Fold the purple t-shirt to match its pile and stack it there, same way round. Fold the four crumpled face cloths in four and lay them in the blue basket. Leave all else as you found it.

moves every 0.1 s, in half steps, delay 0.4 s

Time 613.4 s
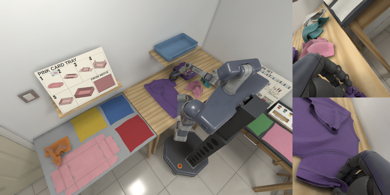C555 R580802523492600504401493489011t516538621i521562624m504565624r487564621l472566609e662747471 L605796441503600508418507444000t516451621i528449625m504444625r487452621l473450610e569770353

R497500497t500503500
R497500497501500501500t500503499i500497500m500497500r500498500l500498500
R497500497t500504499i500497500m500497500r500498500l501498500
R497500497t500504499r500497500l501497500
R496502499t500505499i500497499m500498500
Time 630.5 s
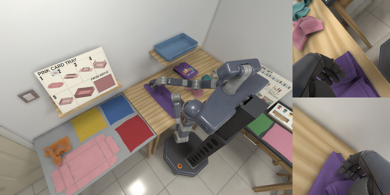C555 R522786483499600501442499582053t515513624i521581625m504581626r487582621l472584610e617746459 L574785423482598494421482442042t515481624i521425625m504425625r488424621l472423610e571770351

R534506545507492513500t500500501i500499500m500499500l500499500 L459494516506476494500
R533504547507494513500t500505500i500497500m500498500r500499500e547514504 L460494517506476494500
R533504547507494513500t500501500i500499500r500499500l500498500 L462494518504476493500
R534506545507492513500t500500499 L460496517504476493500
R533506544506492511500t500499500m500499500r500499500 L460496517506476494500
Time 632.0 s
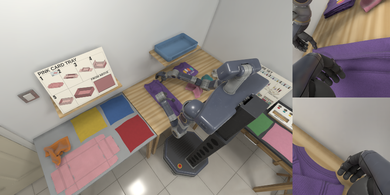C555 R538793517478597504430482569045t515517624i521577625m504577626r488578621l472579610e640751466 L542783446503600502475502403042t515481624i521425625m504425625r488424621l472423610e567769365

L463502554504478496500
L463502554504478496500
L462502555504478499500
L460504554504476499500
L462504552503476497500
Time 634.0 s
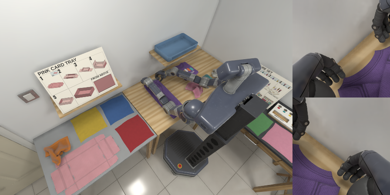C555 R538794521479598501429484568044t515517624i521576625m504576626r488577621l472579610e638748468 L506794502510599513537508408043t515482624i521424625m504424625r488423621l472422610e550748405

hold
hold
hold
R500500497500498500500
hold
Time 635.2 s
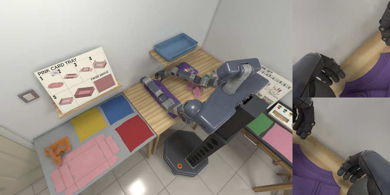C555 R537795521480598500428486568044t515517624i521576625m504576626r488577621l472579610e638748469 L505795503510599513538508408043t515482624i521424625m504424625r488423621l472422610e549747405

R496514496494496494500 L500514497496502499500
R497514497494498494500 L500514497496500499500
R496512496494498494500 L500512497496500499500
R496510496494498494500 L500512497
R497508497496498496500 L500510497499502499500
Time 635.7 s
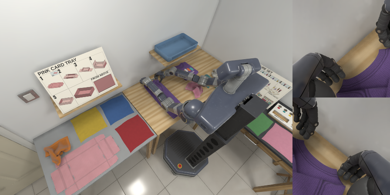C555 R536799520486599494425493566044t515517624i521576625m504576626r488577621l472579610e634745470 L505799503511599509537504407043t515482624i521424625m504424625r488423621l472422610e547745407

hold
Rr500497500l501497500 Lr500503500l500502500
Rt501505500i500497500m500498500r500493500l501493500 Lt500495500i500502500m500501500r500506500l500505500
R503506494t501511499i500494499m500497499 L503506494t500497500i500503500m500503500r500503500l500501500
R506506494t502515498i500493499m500496499 L504506493t500497500i500501500m500501500r500503500l500503500
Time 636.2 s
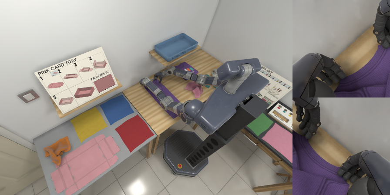C555 R536801520489599490424498565044t514517624i521576625m504576626r488577621l472579610e630742471 L505801503513599507537502407044t515482624i521424625m504424625r488423621l472422610e546742408

Rt501514498i500493499m500495499r500497500l500497500 L504506493t500492499i500503500m500502500r500502500l500503500
R504504496t501510498i500495499m500495499r500497500l500497500 L504506493t499500500i499500500m499500500r500503500
R504504496t500507499i500495500m500495500r500496500l500496500 L504506493t499495500i500503500m500502500r500503500l500503500
R506504494t500506499i500496500m500496500r500496500l500496500 L504506493t500490498i500506499m500504499r500503500l500503500
R506502494i500496500m500496500r500496500l500496500 L506506492t500487498i500507499m500505499
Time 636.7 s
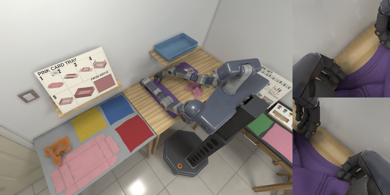C555 R536801519490599490424498565027t516529623i521569624m504572625r488570621l473572610e630743471 L505801502513599507537502407038t516479624i521426625m504426625r488428621l472426610e546743408

R506502494t500505499i500496499m500496499r500496500l500496500 L506506492t500488497i500507499m500505499r500502500l500503499
R506504497t500504499i500496499m500496499l500497500 L504504493t500492498i500505499r500503500l501503499
R507504496t500504500m500496500r500497500l500497500 L504504493t500494499i500504500m500504500r500503500l500503500
R506502494t500503499i500498500 Li500503500r500503500l500503500
R506502494t500503499i500498500m500497500r500498500l500498500 L504502493i500503500m500503500r500503500
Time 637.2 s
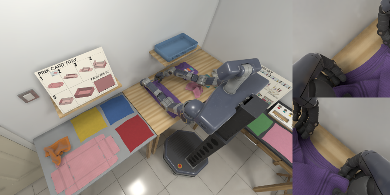C555 R537801518489599491424498565013t516536622i521563624m504566624r488564621l473566610e632744470 L505801501513599507537502407020t516467622i521434624m504431624r488432621l472431609e547745407

R506504494t500504499i500497500m500497500r500498500l500498500 L506504492t500496500i500504500m500504500r500503500l500503500
R508504494r500498500 L506504492t500496499i500503499r500503500l500503500
Ri500497500m500497500l500498500 L503504492i500503499m500504499r500503500l500503500
R507504496t500503499m500497499r500498500l500498500 L503504492t500497499i500503499m500504499r500503500l500503500
R507504493t499504499i500497499m500496499r500498500 L503504492m500503500
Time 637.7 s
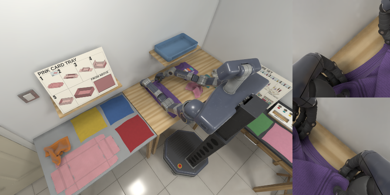C555 R537801518489599491424498565007t517540621i521560624m504563624r488561621l473562610e633745470 L506801500512599507537502407010t517462621i521439624m504434624r488437621l472435609e548746406

R507504493i500496499r500498500l500498500 L504502493
R507504496 L506502492t499497500m500502500r500501500
R507504496e503498506 L504504490i500502500r500501500l501501500
R508504494t500504499m500497500r500499500 L503504492i500503500m500503500r500502500
R508504494l500499500 L503504492t500497499l500502500
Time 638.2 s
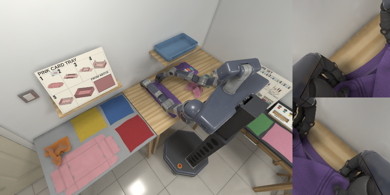C555 R538801517489599491424498565003t516541621i521558624m504561624r488558622l472560610e634746469 L506801499512599507537502407004t517459621i521442623m504438624r488441621l472439609e548747405

R507504496i499496499r500499500 L503504492t500496499i499504499m500504500r500502500l500502500
Rt500505499m500497499r500499500 Li499504499r500502500l500502500
Ri499495499r500498500l500499500 Lt500495499m500504499
Rm500496499 Li500505499l500501500
Rt500505498l500499500 Lt500494498r500501500l500501500
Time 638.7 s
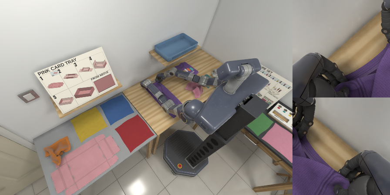C555 R539801516489599491424498565002t517542621i521558624m504560625r488557622l472558610e636746470 L506801498512599507536502407003t517458622i521442624m504439625r488443621l472441609e549749404

Rt500506498i500494498m500496499r500499500l500499500 Li500506498m501504499r500502500l500502500
Rl500499500
hold
Rm500496499l500499500
Rr500499500
hold
R506502494501500499500 L504502493
R513484487506500503500 L510484484506500503500
R518464479508500508500 L516464476511500506500
R521450473510500513500t500507498i500494498 L520450469514500506500t500493498
R523448469511502514500l500499500 L523448466516500507500
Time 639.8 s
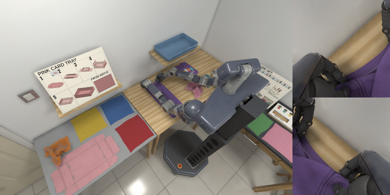C555 R540801516489599491424497565001t516542622i521558625m504558625r488553622l472556610e636746470 L507801498512599507536502407002t517458622i521442625m505441625r488446621l472444609e549749403

R523452466510502513500m501497499 L524452465516500507500
R523454466510500513500i499493498r500499500 L525454463516500504500i500506498m500503499r500501500l500501500
R524456465511500511500 L524456462516500504500
R527458462511500511500t500507497m500496498 L527458459514500506500i500507498
R527458459510500513500l500499500e533526456 L530458456514500506500
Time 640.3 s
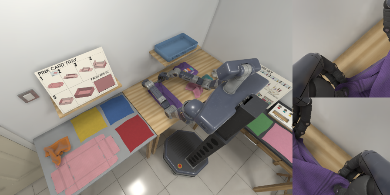C555 R544789509478598500426483565000t516542622i521558625m504557625r488553622l472555610e647755463 L512789491506598520536517408001t517458622i521442625m505442624r488446621l472444609e557759392

R528462458510500513500m500496499e530526451 L531462455516500504500
R531466455511500511500e527526439 L531466452517500506500t500492497
R533470453511502511500 L533468451516500507500
R531472452510502513500t500508497 L533472451514500506500
R533476451510500513500 L534476449514502506500r500501500
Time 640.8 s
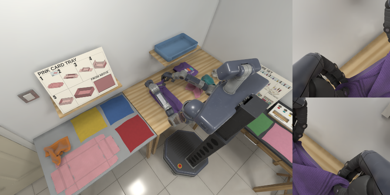C555 R551778500467594511429468563000t516542622i521557625m504557625r488552621l472554610e656763450 L519778480501594534535532412000t517458622i521443625m505443624r488447621l472445609e564766378

R533480451511500511500 L535480448516502504500
R533484451511500511500 L535484448517500506500
R534486449510500513500 L537488446516500507500
R534490449511500514500 L537490446514500506500
R535496448513500513500 L537494446516500504500
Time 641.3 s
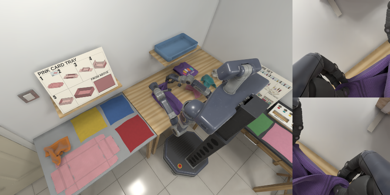C555 R559771488457588519434455560000t516542622i521557625m504556625r488552621l472554610e660769423 L527771468496588547533545417000t517458622i521443625m505443624r488447621l472445609e571770358

R535502448511500511500 L537500446517500506500
R535506451511500511500 L537506446516500507500
R535510451510502510500 L537508449514500506500
R534512452507502507500 L537510452510500504500
R533516453504500504500 L535514451506500503500
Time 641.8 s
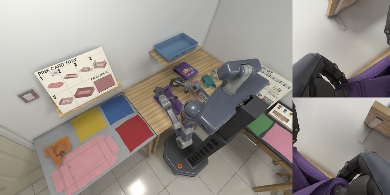C555 R568768474446579530441439554000t516542622i521557625m504556625r488552621l472554610e657762386 L537768452491579561530560426000t517458622i521442625m505443624r488448621l472445609e577766334

R531520455 L534518452
R530522456 L533522453
R528526458 L533526456
R528530460 L530530459
R527532462 L528534460
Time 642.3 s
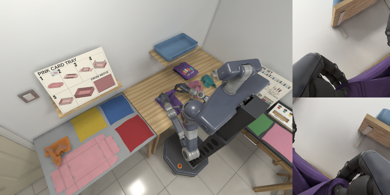C555 R577772461441573535446433550000t516542622i521557625m504556625r488552621l472554610e677753377 L546771439488573567528567431000t517458622i521442625m505443624r488448621l472445609e581755312

R525534463 L527536462
R523538466 L525536463
R521540467 L523540466
R520540469501500499500 L521542470
R518542473 L520542472
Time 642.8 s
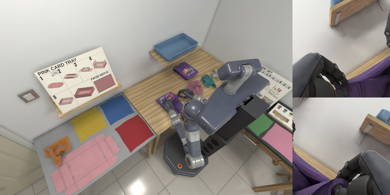C555 R584779451441573534446433550000t516542622i521557625m504556625r488552621l472554610e696747384 L554778428488573567527567431000t517458622i521442625m505443624r488448621l472445609e580744301

R516544476 L518542476
R514542477 L516542479
R508526486 L510526487
hold
L500500500
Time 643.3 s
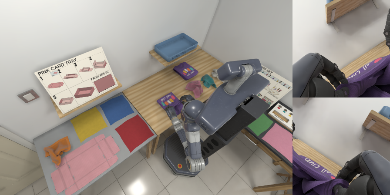C555 R589790443442573535445433550000t516542622i521557625m504556625r488552621l472554610e704744392 L560790420488573567528567431000t517458622i521442625m505443624r488448621l472445609e578740297

hold
hold
hold
R500500503 L499500501
R499502504
L499500501
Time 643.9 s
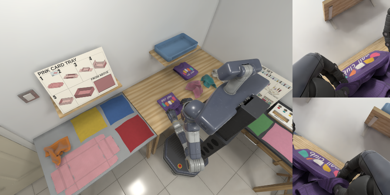C555 R591794440442574535445433550000t516542622i521557625m504556625r488552621l472554610e705745394 L561794417488574567527567431000t517458622i521442625m505443624r488448621l472445609e578740296

R500500500
hold
hold
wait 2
R504502501496502496500 L499502499494498497500
R507502501492504492500 L497502497489496494500
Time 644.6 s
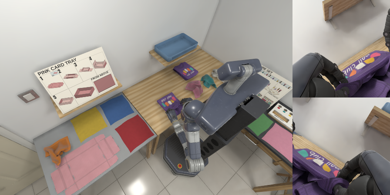C555 R591795441442574535445433550000t516542622i521557625m504556625r488552621l472554610e704745394 L561794418488574567527567431000t517458622i521442625m505443624r488448621l472445609e578740297

R508502500490506490500 L497502494487496496500
R507500501490504490500t500507498 L497500494487496496500t500493497
R504500501492502492500t500505499i500494499 L497500497490498496500t499494498
R501498501494500494500t500504499i500495499m500497499 L499498499493500496500i499506498
R501498501494500494500t500502499i500497499m500499499r500502500l500502500 L499498499493500496500t499497499i499504499m500501500r500498500l500499500
R501498501494500494500t499496501i500501500m500502500r499506500l500505500 L500498500492500497500t499505501i500499500m499497501r500493500l500494500
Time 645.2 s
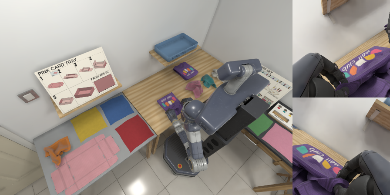C555 R592795441448580531443440556000t516542622i521557625m504556625r488552621l472554610e702742385 L560795416489580560532560426000t517458622i521443625m505443624r488448621l472445609e583739297

R500498500494500494500t499491501i500505500m500505500r500508500l500509500 L500498500492500497500t498510502i500496501m499495501r500492500l499491500
R500496500494500494500r500508500l501506500 L500496500493500496500t499510502i500495501m500495501r500492500l500493500
R500498500494500494500t500490501i500507500m500506500r500508500l500506500 L500496500494500497500t499510501i500493500m500494500r500493500l500493500
R500498500494500494500t500496500i500504500m500503500r500504500l500505500 L500498500493500499500t500505500i500497500m500497500r500496500l501497500
R499496501494500494500t500494500i500506500m500505500r500506500l500507500 L500498503492500497500t500505500i500495500m500495500r500494500l500494500
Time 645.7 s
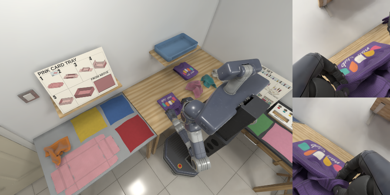C555 R593795441453584527439447559005t515538624i521558625m504559625r487557621l472558610e697740376 L560795416492584554534553422005t516462623i521442625m504441625r488442621l472440609e588739298

R499498501494500494500t500497500i500503500 L500498503493500496500i500497500m500497500r500497500l500497500
R500498500496500496500t500495500i500505500m500505500r500506500l500506500e460490466 L500498500493500496500t500505500i500495500m500495500r500495500l500494500
R500496500496500496500e459488467 L500498500493500496500t500503500i500497500m500497500l500497500
R501498501494500494500t500495500i500505500m500505500r500505500l500505500e458490472 L501498501492500497500t500505500i500495500m500495500r500495500l500495500
R501498501494500494500e465492479 L500496503493500499500t500504500
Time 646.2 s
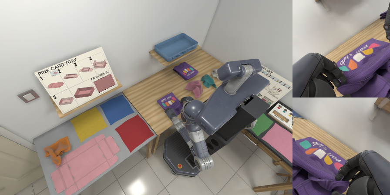C555 R593794441458588522437454562024t515527624i521566625m504566625r488567621l472568610e687738366 L560794416495588547536546419024t515472624i521434625m504433625r488433621l472431609e592739299

Re492500497
R500500500e516506513 L500500500
Re524510518
Re524510521
Re520508517
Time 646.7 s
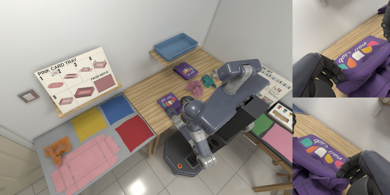C555 R593794441462590519435459564034t515522624i521572625m504572625r488572621l472574610e678736360 L560794416496591542536541416034t515478624i521429625m504428625r488428621l472426609e597740302

R500500500499500499500t500499500i500501500m500501500l500501500e514506514 L501500501499500499500i500499500r500499500l500499500
R496494501493500493500e484504496 L500494506490500496500
R492488506486500486500e446504477 L497488511482500493500
R494490506487500487500e458508486 L497490508486500494500
Re499510507 L497494503494500497500
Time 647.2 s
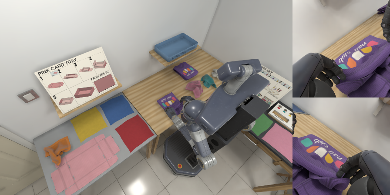C555 R593794440463591518434460564035t515522624i521572625m504572626r488573621l472574610e684738364 L561794416497591541537539416035t515478624i521428625m504428625r488427621l472425609e597740302

Re524510518
Rr500501500e527510521 Lt500501500m500499500
R497494503494500494500e507518518 L501496504492502497500
R492488506487500484500t500499500m500501500l500501500e475528511 L499490510482502493500i500499500r500499500l500499500
R490484507483500480500e450534510 L494484514476500490500
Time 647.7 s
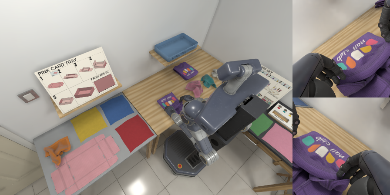C555 R592792441469594512432469566036t515521624i521573625m504573626r488573621l472575610e679740364 L560792417500594533538531413036t515478624i521427625m504428625r488427621l472425609e603742308

R490484507482498479500i500501500r500501500e445540516 L494484514475500489500t500501500m500499500
R489484506482498479500t500499500e450550535 L494486514475500489500
R489484506480500480500m500501500l500501500e458556554 L496486513473502490500m500499500r500499500l500499500
R492486506480500480500e458556565 L497486511473502490500
R492486506482498479500e458556574 L497484511475502489500
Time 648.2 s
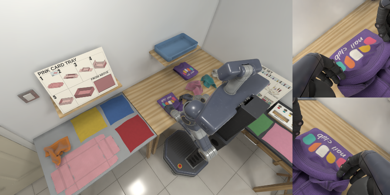C555 R591790442481598501429486569037t515521624i521573625m504573626r488574621l472576610e672747368 L560789419507598518539514409038t515479624i521427625m504427625r488426621l472424609e605751320

R494492503487498484500e470540558 L497490508482500493500
R500498500e490516527
hold
hold
R501498499
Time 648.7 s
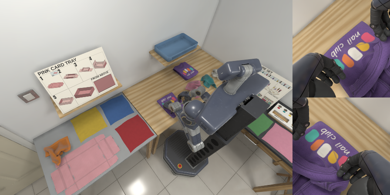C555 R589786443500599485428510569039t515520624i521574625m504574626r488574621l472576610e662761384 L558786422515599495539490408039t515480624i521427625m504426625r488425621l472423609e591764336

hold
hold
hold
L501498499
Rt500497500i500503500m500502500r500503500l500503500 Lt500503500i500497500m500497500r500498500l500497500
